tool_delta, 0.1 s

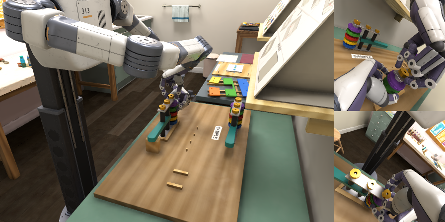R 15 407 920, 0 100 0, -94 0 34, 29, tips 15 25 124, 24 69 126, 6 69 125, -10 40 66, -22 39 60. L 19 464 924, -54 34 -77, -82 0 57, 32, tips 15 -14 124, 15 -77 125, 6 -45 63, -10 -43 56, -22 -42 51. Base. Camera 567, 0 46 89, 100 1 0

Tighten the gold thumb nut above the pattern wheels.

R501500500500500500494t500505500i500495500m500495500l500500500 L500500500500500500485t500483497i502517497m500500500r500500500l501500501 B500500500
